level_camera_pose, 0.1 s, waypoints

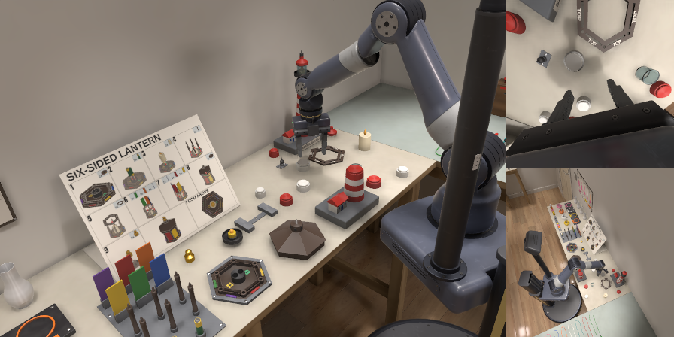R 131 684 1208, 1 100 -1, 100 -1 6, 66. Base. Camera 772, -4 52 85, 100 8 0
R533671552501600499600499506066 B500500500

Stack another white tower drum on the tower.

R530674558500600499600500499066 B500499500
